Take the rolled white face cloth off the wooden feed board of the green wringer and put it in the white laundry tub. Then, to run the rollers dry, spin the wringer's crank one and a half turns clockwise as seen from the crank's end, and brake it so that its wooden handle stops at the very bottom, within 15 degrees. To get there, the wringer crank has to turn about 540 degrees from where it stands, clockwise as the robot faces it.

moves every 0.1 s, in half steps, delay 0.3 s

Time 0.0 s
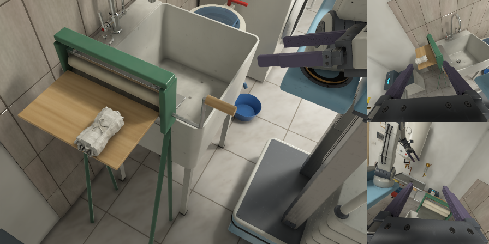C554 R550577490466507406410468530080e616539501 L534588353428552547563521575080e589535393

hold
R500504500 L500504500
R500518500e500518500 L500518500e500518500
R500536500e500536500 L500536500e500536500
R500552500e500550500 L500552500e500550500
R500564500e497554504 L500564500e500554498
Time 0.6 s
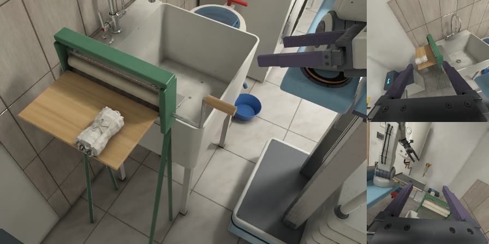C554 R550577490466507406410468530080e616539502 L534588353428552546563521575080e589535393

R500562500e497554504 L500562500e500554498
R500558500e498554502 L500558500e500554498
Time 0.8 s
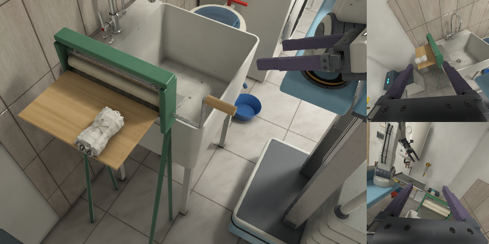C554 R550580490466507406410468530080e616542502 L534590353428552546563521575080e589537393

R500552500e500554500 L500552500e500554500
R500552500e500554500 L500552500e500554500
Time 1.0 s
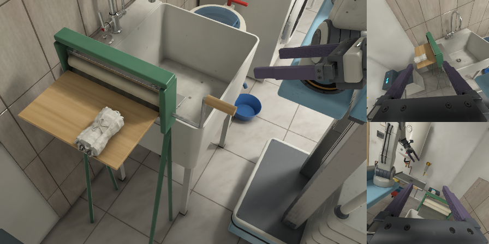C554 R550585490466507406410468530080e616546502 L534595353428552546563521575080e589542393

R500544500e503552496 L500544500e500554502
R500530500e505542495 L500530500e501544504
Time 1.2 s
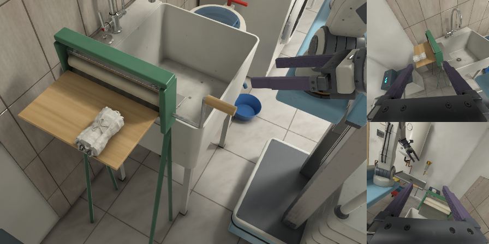C554 R550590490466507406410468530080e616551502 L534601353428552546563521575080e589546393

hold
hold
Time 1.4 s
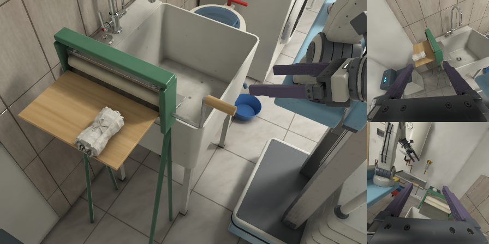C554 R550595490466507406410468530080e616556502 L534605353428552547563521575080e589551393

hold
L498502500
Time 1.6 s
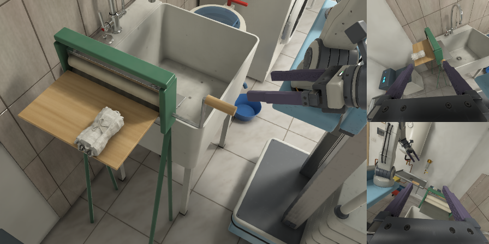C554 R550598490466507406410468530080e616560502 L534609353428552547563521575080e589555393

L485510503499496496500
L466518506498490489500
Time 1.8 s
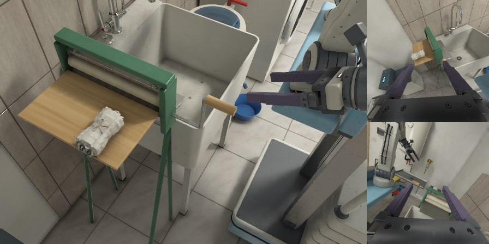C554 R550598490466507406410468530080e616561501 L534609353428552547563521575080e589556393

L443528512497484485500
L424536516497478485500
